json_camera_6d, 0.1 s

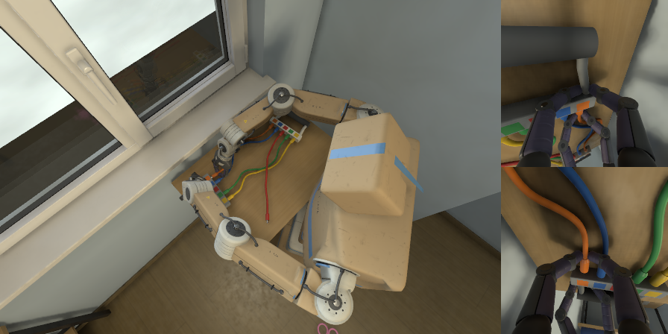R -144 21 1129, -28 46 84, 63 75 -21, 6, tips 0 -10 147, 0 12 147. L -211 65 1108, -3 -6 100, -65 -76 -7, 8, tips 0 14 145, 0 -11 145. Base. Camera 1061, -2 -40 -92
{"right": {"position": [-0.144, 0.021, 1.129], "rotation": [0.725, -0.474, 0.500, 0.631, 0.748, -0.205], "gripper": 0.006, "thumb": [0.000, -0.010, 0.147], "index": [0.000, 0.012, 0.147]}, "left": {"position": [-0.211, 0.065, 1.108], "rotation": [-0.759, 0.651, 0.020, -0.651, -0.756, -0.068], "gripper": 0.008, "thumb": [0.000, 0.014, 0.145], "index": [0.000, -0.011, 0.145]}, "base": [0.000, 0.000, 0.000]}

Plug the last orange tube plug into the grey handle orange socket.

{"right": {"position": [-0.145, 0.021, 1.130], "rotation": [0.723, -0.476, 0.501, 0.632, 0.748, -0.201], "gripper": 0.000, "thumb": [0.000, 0.032, 0.113], "index": [0.000, -0.041, 0.096]}, "left": {"position": [-0.211, 0.065, 1.109], "rotation": [-0.758, 0.651, 0.020, -0.651, -0.756, -0.067], "gripper": 0.000, "thumb": [0.000, 0.005, 0.141], "index": [0.000, 0.000, 0.140]}, "base": [0.000, 0.000, 0.000]}
